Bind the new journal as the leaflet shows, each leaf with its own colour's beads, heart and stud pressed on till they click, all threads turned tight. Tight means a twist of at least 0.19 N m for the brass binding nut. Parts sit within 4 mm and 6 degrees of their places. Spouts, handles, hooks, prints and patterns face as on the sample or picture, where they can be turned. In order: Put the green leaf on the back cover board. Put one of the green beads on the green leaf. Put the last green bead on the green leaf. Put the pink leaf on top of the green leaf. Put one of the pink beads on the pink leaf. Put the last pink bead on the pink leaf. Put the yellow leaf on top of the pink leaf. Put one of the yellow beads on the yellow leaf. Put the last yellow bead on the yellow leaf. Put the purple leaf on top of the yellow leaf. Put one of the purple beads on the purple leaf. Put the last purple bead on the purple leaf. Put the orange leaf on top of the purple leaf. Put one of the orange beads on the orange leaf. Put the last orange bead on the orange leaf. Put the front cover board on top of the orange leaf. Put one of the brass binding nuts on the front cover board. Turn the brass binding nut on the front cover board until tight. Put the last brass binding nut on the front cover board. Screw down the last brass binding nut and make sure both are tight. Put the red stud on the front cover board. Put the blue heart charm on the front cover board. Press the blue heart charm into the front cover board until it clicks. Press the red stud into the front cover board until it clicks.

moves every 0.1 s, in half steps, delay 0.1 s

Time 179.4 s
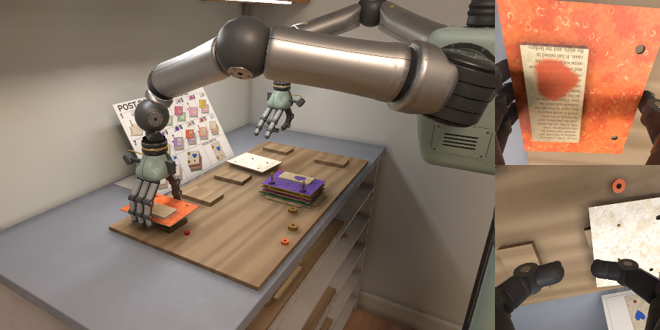C522 R528597568500600500434500425022t500479629i523602629m500519631r477603629e598497572 L445613458501600501549499587112t500566645i523437647m500437647r477438647e498514411

L503496500500498500500
L506488500501492501500
L510478501501482501500
L520470506499474501500
L530470516500468500500
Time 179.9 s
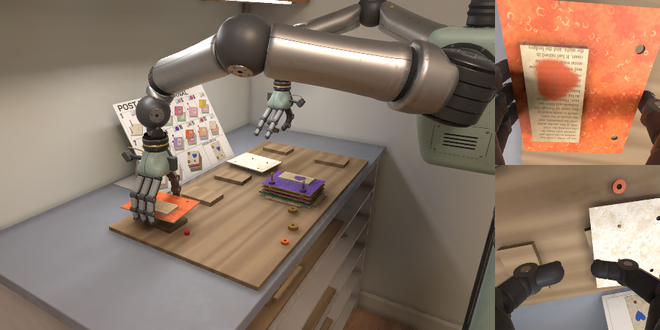C522 R528597568500600500434500425022t500479629i523602629m500519631r477603629e598497572 L447609459500600501535499594112t500566645i523437647m500437647r477438647e498512409

R503498500 L532476516500464500500
L531484514500462500500
L531490514500462500500
L535492516500464500500
L538494519500464500500
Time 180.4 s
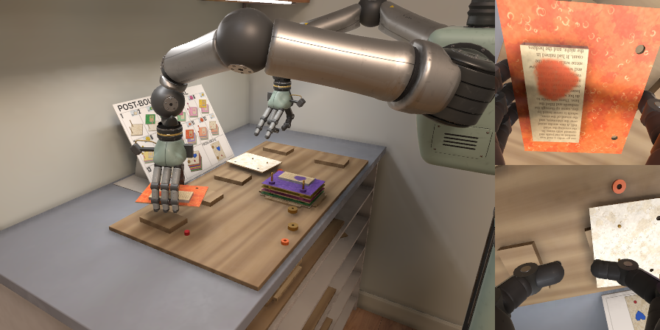C522 R528597568500600500434500425022t500479629i523602629m500519631r477603629e598497572 L454606463500600501504499600112t500566645i523437647m500437647r477438647e498511406

L541494521500462500500
L544494521500462500500e501494513
L545494523500464500500e503490511
L545494523500464500500e501496513
L547498521500462500500e500504511
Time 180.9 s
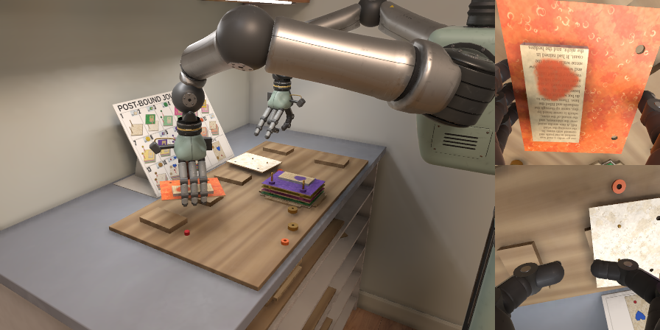C522 R528597568500600500434500425022t500479629i523602629m500519631r477603629e598497572 L467604470499600500466499594112t500566645i523437647m500437647r477438647e499510407

L545498523501462499500e503492517
L545496523501462499500e504488518
L545494523500464500500
L545496523500464500500e503496520
L545496523500462500500e504490521
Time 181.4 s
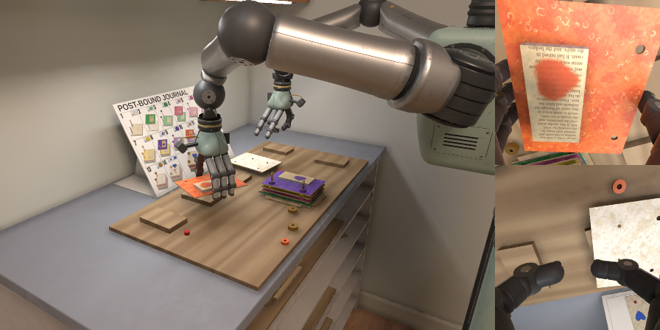C522 R528597568500600500434500425022t500479629i523602629m500519631r477603629e598497572 L478604477500600501435500576112t500566645i523437647m500437647r477438647e499508410

L547496521500462500500e503496520
L547496521500462500500e501502518
L545498523500462500500e501504521
L545496523500464500500e506492525
L545496523500464500500e507488527
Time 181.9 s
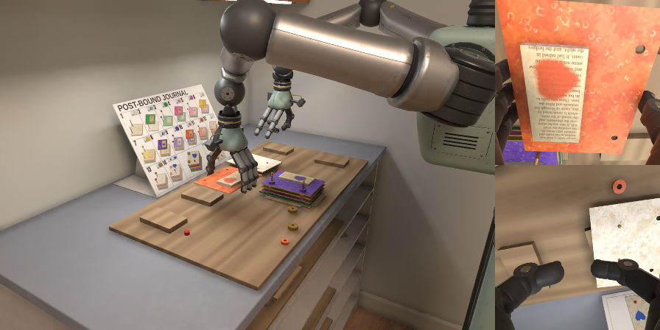C522 R528597568500600500434500425022t500479629i523602629m500519631r477603629e598497572 L490603483500600500413500549112t500566645i523437647m500437647r477438647e500506414

L545496523501462501500e506496525
L545496523500462500500
L545496520501462499500
L545496523501464499500e508490528
L544496521500462500500e511488534
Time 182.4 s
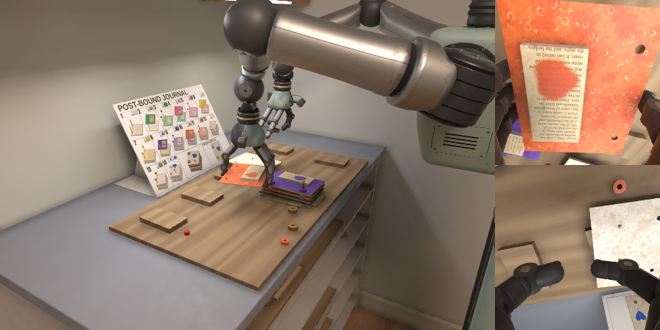C522 R528597568500600500434500425022t500479629i523602629m500519631r477603629e598497572 L502603490500600500401500515112t500566645i523437647m500437647r477438647e501505420

L545496523501462501500e508498531
L547498521501464501500
L545496523500464500500e511496534
L544496521501462499500e515488535
L544496521501462499500e511494528
